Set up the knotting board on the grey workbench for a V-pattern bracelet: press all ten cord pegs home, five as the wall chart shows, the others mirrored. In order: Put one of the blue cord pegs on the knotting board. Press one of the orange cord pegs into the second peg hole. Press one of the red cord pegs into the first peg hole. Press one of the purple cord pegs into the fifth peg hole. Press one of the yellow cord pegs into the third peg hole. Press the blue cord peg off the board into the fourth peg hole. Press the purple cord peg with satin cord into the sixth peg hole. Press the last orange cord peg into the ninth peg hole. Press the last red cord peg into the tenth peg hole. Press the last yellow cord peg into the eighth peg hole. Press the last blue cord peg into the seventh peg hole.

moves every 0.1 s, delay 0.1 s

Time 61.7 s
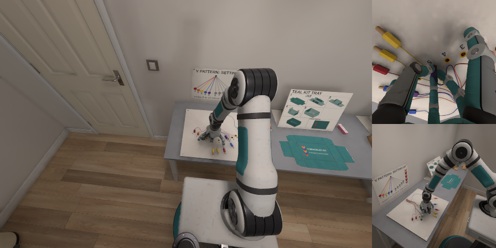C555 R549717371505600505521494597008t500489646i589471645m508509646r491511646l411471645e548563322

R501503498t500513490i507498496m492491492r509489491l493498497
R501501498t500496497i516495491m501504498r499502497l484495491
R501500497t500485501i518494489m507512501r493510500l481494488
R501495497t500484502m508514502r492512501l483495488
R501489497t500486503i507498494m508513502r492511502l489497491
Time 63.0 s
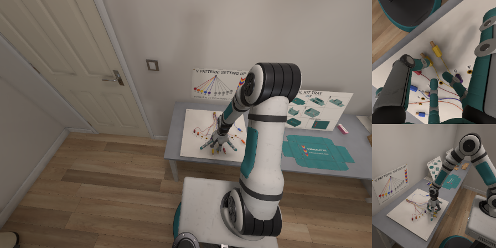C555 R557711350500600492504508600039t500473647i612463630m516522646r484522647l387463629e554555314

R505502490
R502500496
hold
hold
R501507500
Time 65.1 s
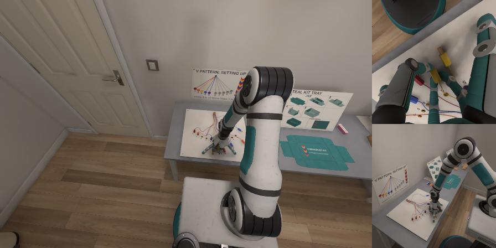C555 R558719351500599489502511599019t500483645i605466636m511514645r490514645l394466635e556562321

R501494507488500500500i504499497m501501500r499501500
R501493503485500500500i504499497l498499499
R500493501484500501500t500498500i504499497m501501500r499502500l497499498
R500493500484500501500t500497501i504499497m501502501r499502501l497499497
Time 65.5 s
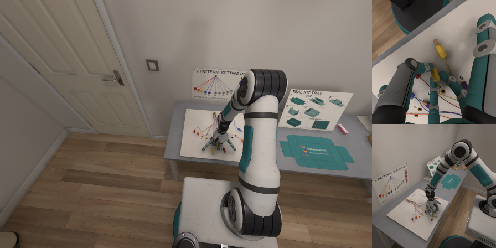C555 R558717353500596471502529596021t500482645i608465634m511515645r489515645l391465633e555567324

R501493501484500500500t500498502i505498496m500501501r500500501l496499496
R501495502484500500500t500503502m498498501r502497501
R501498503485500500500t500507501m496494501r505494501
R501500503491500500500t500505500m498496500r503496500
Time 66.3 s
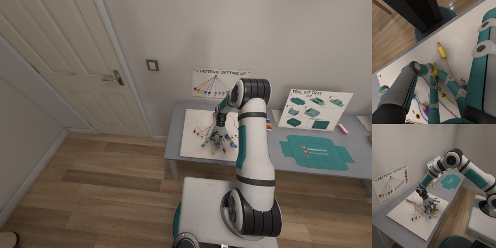C555 R558715355499583445502555583013t500486647i612464630m509512647r492511647l391465633e555579331

Ri495502505l502501502
Rt500505498i495501504r503496498l503501502
Ri496501503l503501502
R500498500t500507496m496494497r504494496
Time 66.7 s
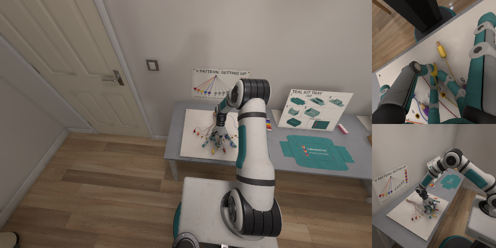C555 R558715355499583445502555583012t500487646i606466636m509512646r492511647l394466635e555579331

R496491502504500499500t500514492m492488493r509488492l504501503
R491484505509501497500t500523485i501500499m487482487r513482486l506502504
R484481510513501496500t500525482i501500500m486481485r514480484l506502504
R479483515515502496500i500501500l506502504
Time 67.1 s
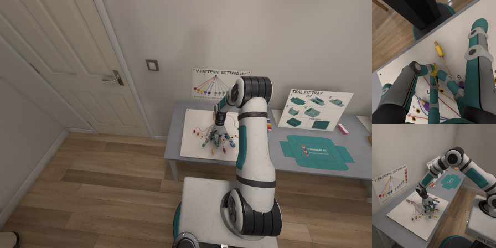C555 R555711357502588452504548588009t500488646i601467639m509511646r493510646l399467639e552571327

R476487518516502496500l507502504
R475491519517503497500i498500501l506502504
R475494519517503498500i496501503l505502503
R476496519517503499500
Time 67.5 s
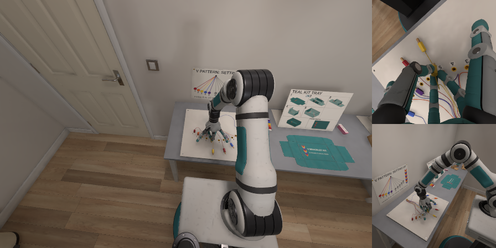C555 R544706366505597475510524596009t500489646i600468640m509511646r493510646l406469643e545563321

R477500518517503501500
R479502517516502502500i501500499l501500500
R485503512513502502500
R491503507510502502500l502500500
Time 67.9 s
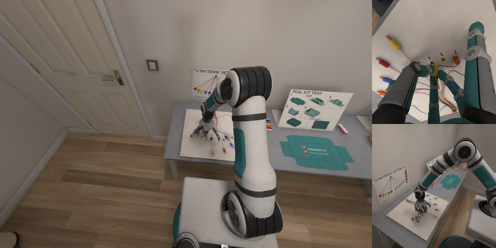C555 R535707375504600498513501599009t500489646i597469642m509511646r493509646l408470644e541560318

R496502502l502501501
hold
R501499499
hold
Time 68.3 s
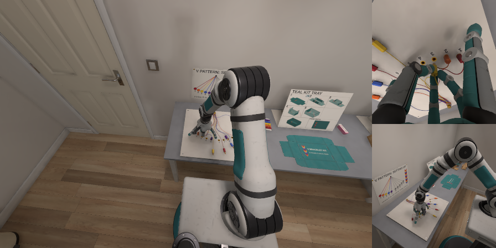C555 R533708377503600504515495599009t500489646i595469643m509511646r493509646l410471645e540560318

R501500499
R501506499500500501500
R501511499500499503500
R501512499
R501509499
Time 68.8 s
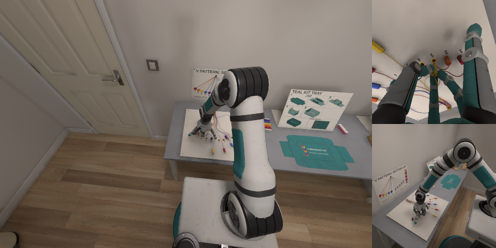C555 R533711377501600504514496599009t500489646i595469643m509511646r493509646l410471645e541563320

R500507498
R500506498
R501505499
R501506498
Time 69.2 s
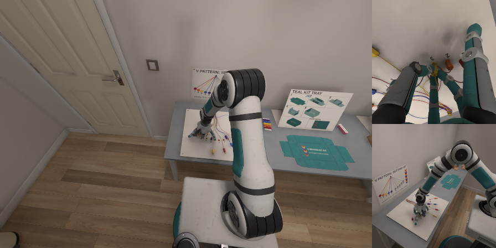C555 R533714377501600505514495599009t500489646i595469643m509511646r493509646l410471645e541564322

R501508498
R501508498
R501508497
R501508497
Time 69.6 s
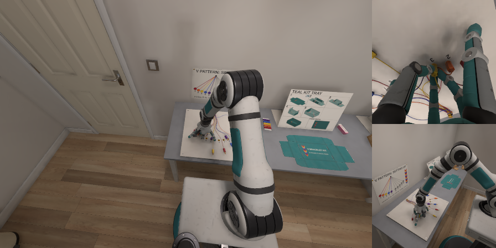C555 R533716377500600505514495599009t500489645i595469643m508511646r492509646l410471645e540566323

R501506498
hold
hold
hold
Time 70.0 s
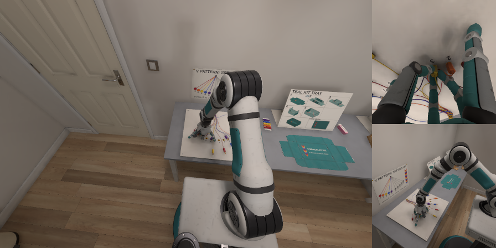C555 R533717377500600505514495599008t500489645i595469643m508511646r492508646l410471645e540566324

hold
hold
hold
hold
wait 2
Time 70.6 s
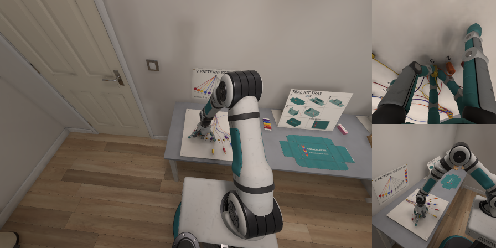C555 R533717377500600505514495599008t500489645i595469643m508511646r492509646l410471645e540566323

R501503498t500522484i504498497m486482485r514483485
R501502498t500511492i507497495m492490492r508492492l492497496
R501501498t500494499i514495490m502503498r498505498l484495490
R501499498t500485501i517495486m507510500r492513500l483494489
R501495498t500483502i515495488m508511501r492514501l487496491
R503489498m507510502l489496491
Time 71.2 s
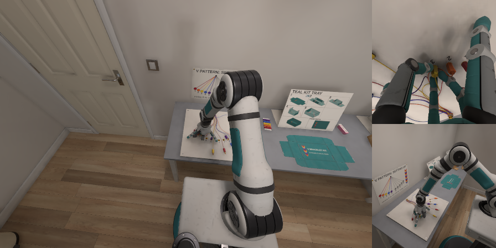C555 R533717376500600504514496599029t500477646i608465634m513518646r487518645l394466635e540566322

R512483495499496499500t500496501m503504501r497505501
R523480492497492498500i502499498r499501501
R535482488497489498500
R544487485497487499500
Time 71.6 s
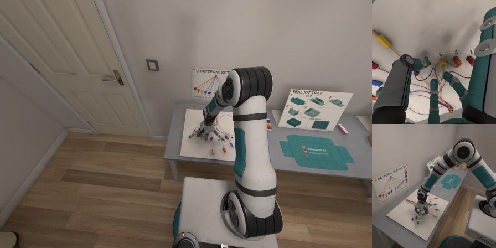C555 R542709373502600502503498600039t500473647i613463629m516522647r484523647l387463629e546560318

R548493482496487499500
R549497483496487499500
R549500483496487499500
R549503483496487499500
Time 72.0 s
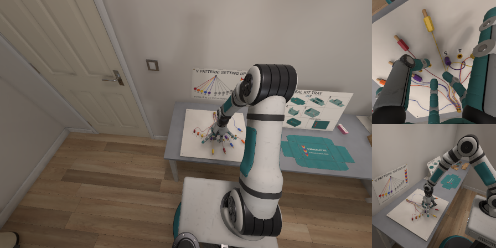C555 R563708366503600497483504598039t500473647i613463629m516522647r484522647l387463629e557557316

R548506483496487500500
R546507483496487500500
R536507487496490500500
R524507491497493500500
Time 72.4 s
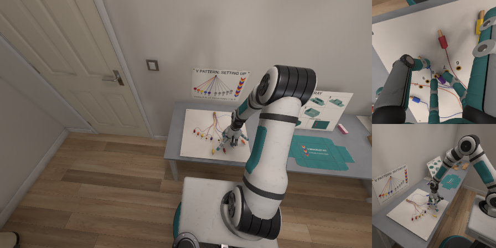C555 R581711359503600491465509593039t500473647i613463629m516522647r484522647l387463629e567559316

R512504495499496500500
hold
hold
R500499500500500499500
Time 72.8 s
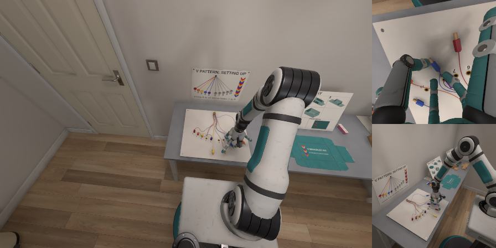C555 R585712358503599491462510592039t500473647i613463629m516522647r484522647l387463629e569560317

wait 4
R500500499
hold
hold
R500499499
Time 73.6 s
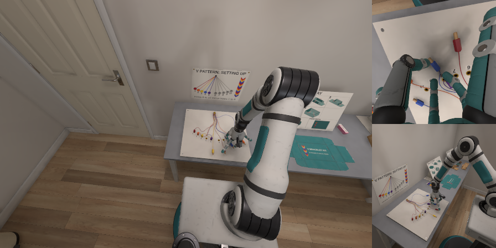C555 R584712358504599490462510592039t500473647i613463629m516522647r484522647l387463629e569561317

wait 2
R500506499
R500513500
R501515500
R501512499
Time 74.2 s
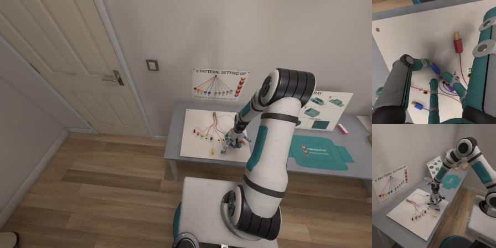C555 R584717359504599490462511592039t500473647i613463629m516522647r484522647l387463629e569564319

R500508498
R500504499t500502500m499499500r501498500
R501502498t500505500m497496500r503496500
Rt500505500r503496500
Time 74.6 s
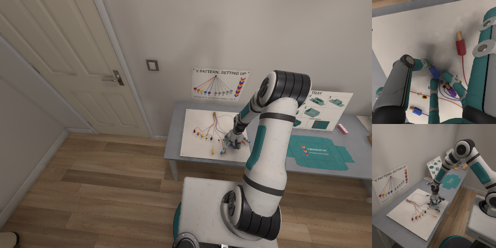C555 R585719358504599490462510592036t500474647i613463629m516521647r485521647l387463629e570565321

R501500497t500505500m497496500r503496500
R501500497t500505500m497496500r503496500
R501500496t500503499i499501501m498498499r502498499l501500500
R501500496499500500500t500504498i498501502m498498498r502497498l502501502
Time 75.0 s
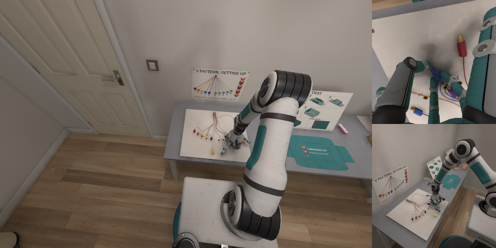C555 R585719357504599490462511592027t500478647i613463629m513517647r487517647l388463629e570565320

R501497497494500498500t500502498r501499498l501500501
R501493498489500496500t500500499i500500499m500501500r500501500l497499497
R500492500486500494500t500498501i501500499r499502501l497499497
R500493500485500493500
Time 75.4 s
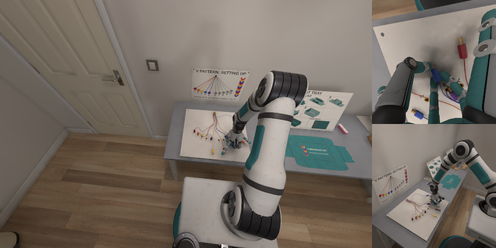C555 R585717356509597476463526589026t500480646i611464630m512517646r488517646l389464631e568567323

R500494500485500494500l498500498
R500493501486500494500t500501500m500499500r500499500
R499495502486500494500t500505500m498497500r503496500
R498497503486500494500t500508500m496494500r505493500
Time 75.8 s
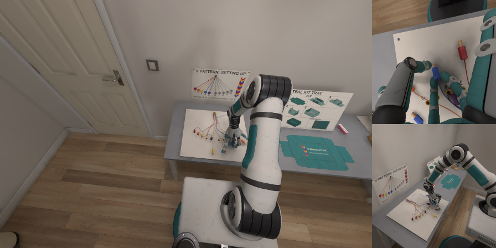C555 R585714356518588456466548581025t500480646i613464629m512517646r488517647l390464632e564574328

R499500503491500496500t500505500m494492500
R499502503t500505500m497496500
R500501502t500504500m497496500r503496500
R500501500t500503499i499500501m499498499r502498499l498499498
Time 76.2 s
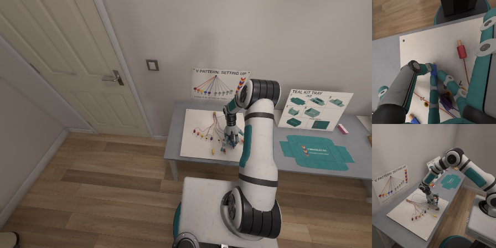C555 R585715358521583449468555577013t500486647i613464629m509512647r492512647l390464632e563579331

Rt500506497i495501505m497496497r503495497l501500500
Rt500506497i494502505m496495497r504495497l503501502
Ri494502505l503501503
Ri495502504l502500501
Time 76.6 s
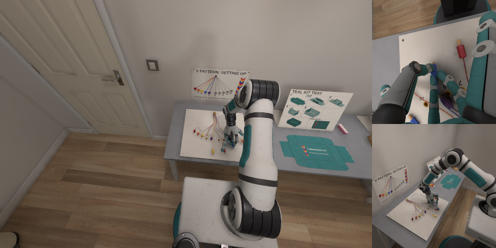C555 R585715358521583449468555577011t500487647i607465634m508511647r492511647l395466636e563580331

Ri494502505
hold
Ri495501503l504502503
Ri499500500l506502504
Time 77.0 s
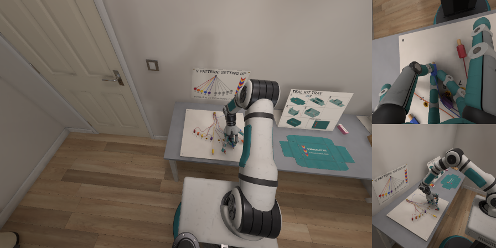C555 R585715358521583449468555577011t500487647i601467639m508511647r492511647l396466636e563580331

R498494500502501500500t500512493m493491494r506491494
R493485501506503499500t500520488i498501501m489485489r511485489
R486479503509505499500t500526481i494502503m485480483r515480483l505502503
R479479505512507499500i494502504l506502504
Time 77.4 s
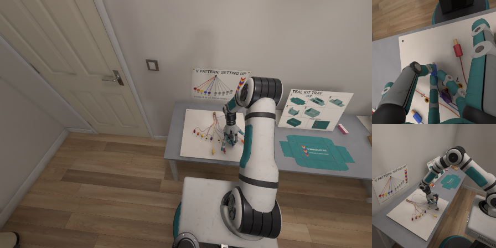C555 R581710359520587455472549582008t500488646i599468640m508510647r493509646l402468640e561573328

R474482507514508499500i494502504m485481484l507502504
R472485508514509500500i495502503l506502503
R470489509514510501500t500521486i494502503m487483486r513485487
R470492510513510501500t500517489m489485489r511488490l504501502
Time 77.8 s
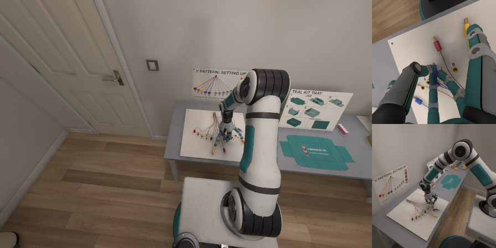C555 R569704363516595472485531594008t500489646i592470644m508511647r492508646l409470644e555562321

R469495509513509502500l502501501
R469497509513510502500t500519487m487483487r513486488
R470499509513510503500t500518488i499500501m488484488r512487489
R470501509513510504500t500521486m487482486r514485487
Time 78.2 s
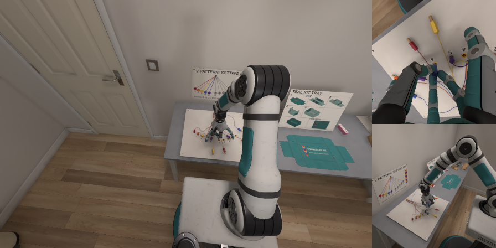C555 R555703369511599489499512599009t500489646i590471645m509512647r491508646l411471645e550558317

R471504508512511504500t500518488m488483488r512487489
R473507507512511504500t500521486m487482486r514485487
R478508506511509504500t500523484m485480484r515484485
R486507503508507504500t500524483m485479483r516483484
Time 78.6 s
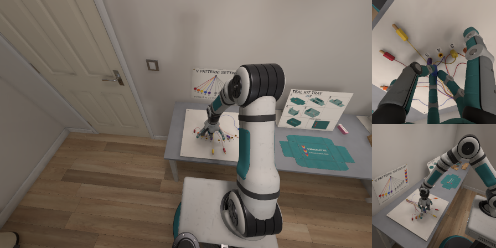C555 R542706373504600506515493599008t500490645i589471646m508512647r492507646l411471645e545557316

R493505501505504503500
Rt500519487m488483487r513487488l501500500
Rt500516489m489484488r512488490
hold
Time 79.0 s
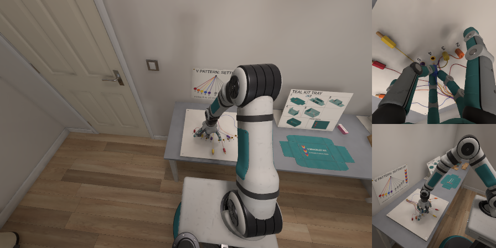C555 R541707373503600509518491598008t500490645i589471646m508512647r492507646l412471645e545557316

Rm489484489l499500500
hold
hold
R501505498500500503500
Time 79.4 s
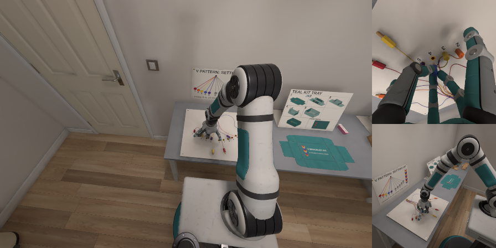C555 R541707373503600509518491598008t500490645i589471646m508512647r492507646l411471645e545557316

R501511497500500505500
R501512497
R501510498
R500507499
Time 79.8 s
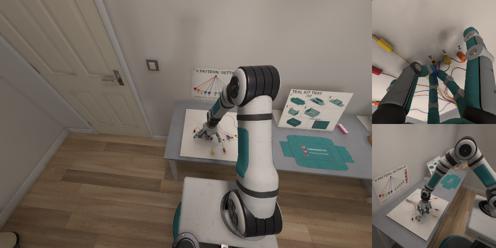C555 R541712373499600509518492598008t500490645i589471646m508512648r492507646l411471645e546560319

R500506499
R501506498
R501506498
R501507498t500519488i500500499m488482487r512487489
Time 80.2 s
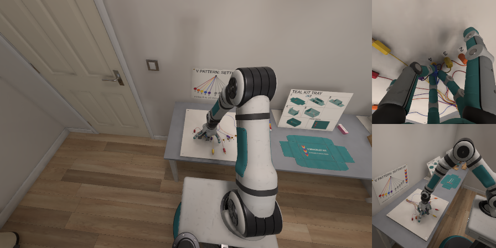C555 R541715373499600509518492598008t500490645i589471646m508512647r492507646l411471645e546562320

R501507498t500521486m486480485r514485487
R501508497t500523483m485478483r515483485
R500508497
R500506498
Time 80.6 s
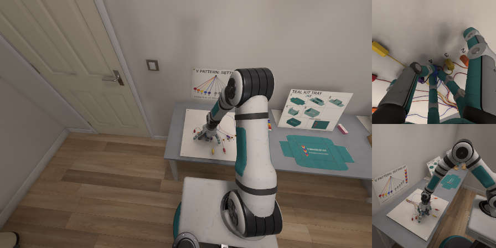C555 R541717373498600509518491598008t500490645i589471645m508512647r491507646l411471645e545563322

hold
hold
hold
hold
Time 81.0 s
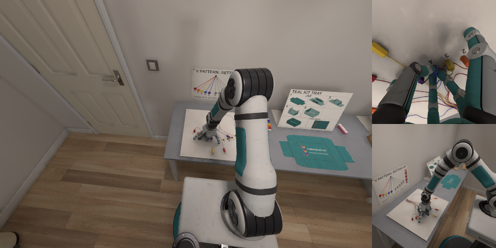C555 R541717373499600509518491598008t500490645i589471645m508512647r491507646l411471645e545563322

hold
hold
hold
hold
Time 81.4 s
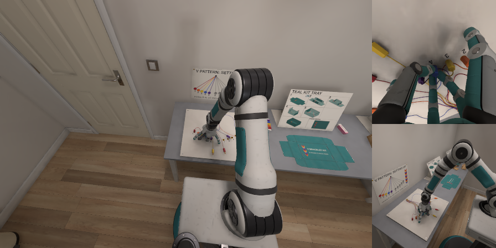C555 R541717373499600509518491598008t500490645i589471645m506513647r492507646l411471645e545563322

hold
hold
hold
hold
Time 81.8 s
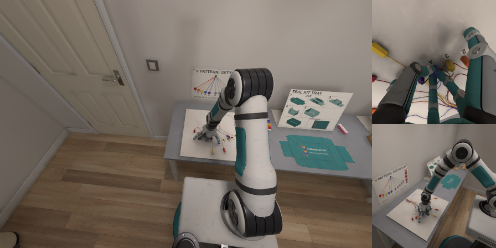C555 R541717373499600509518491598008t500490645i589471645m506513647r492507646l411471645e545563322

hold
hold
hold
hold
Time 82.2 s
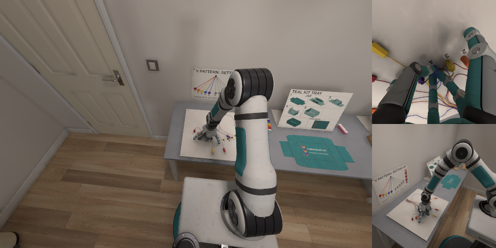C555 R541717373499600509518491598008t500490645i589471645m506513647r492507646l411471645e545563322

hold
hold
hold
hold
hold
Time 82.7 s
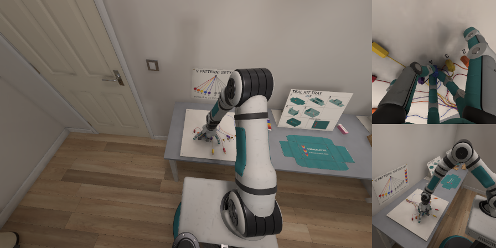C555 R541717373499600509518491598008t500490645i589471645m506513647r492507646l411471645e545563322

hold
hold
hold
hold
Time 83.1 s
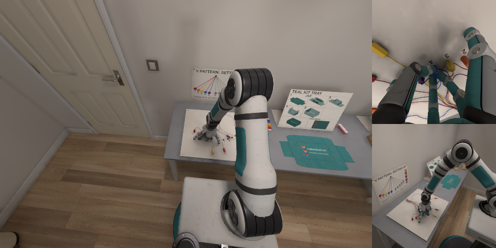C555 R541717373499600509518491598007t500490645i589471645m506513647r492507646l411471645e545563322

hold
hold
hold
hold
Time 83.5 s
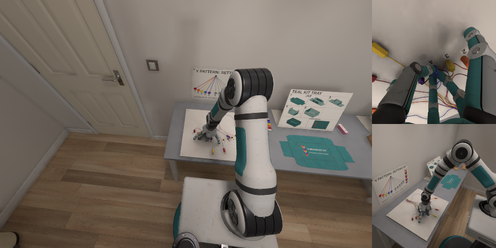C555 R541717373499600509518491598007t500490645i589471645m506513647r492507646l411471645e545564322

hold
hold
hold
hold
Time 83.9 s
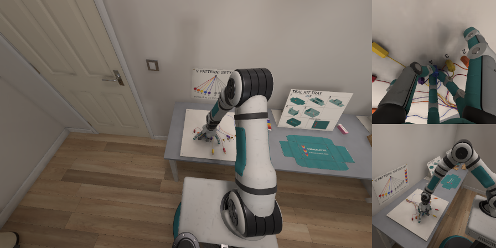C555 R541717373499600509518491598007t500490645i589471645m505513647r492507646l411471645e545563322

hold
hold
hold
hold
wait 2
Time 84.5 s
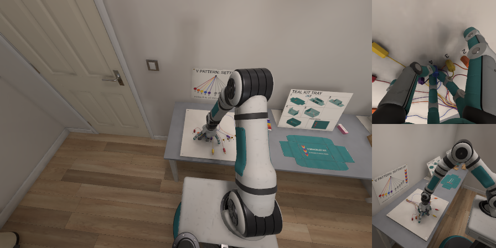C555 R541717373499600509518491598007t500490645i589471645m505513647r492507646l411471645e545564322

hold
hold
hold
hold
R500502498t500520486i501500500m489479485r514484486l499499499
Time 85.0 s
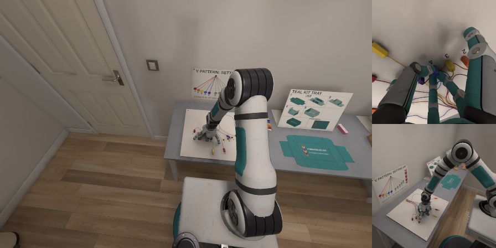C555 R541717373499600509518491598007t500491645i589471645m505513647r492507646l411471645e545564322

R500501498t500509493i508498496m496488492r507494493l491497495
R501499499t500491500i517495490m505502498r498508499l487496492
R501498499t500484502i517495489m510508500r493514501l482494489
R500494499t500482502i513496491m511509500r492516501l484495489
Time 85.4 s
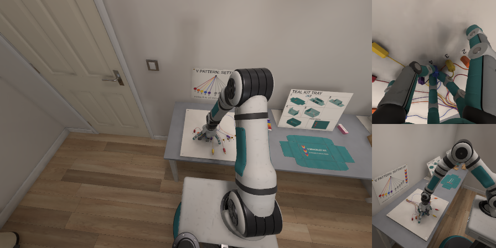C555 R541717372499600509518492598012t500487644i600468639m507514646r491510644l402468640e546563321

R502489498499499500500t500488502i509497493m509509501r493511502l488496491
R510484498498495500500t500496501i506498495m504504501r497504501
R520482499498491499500i504498496m501501500
R532485499496487498500t500501500m499499500
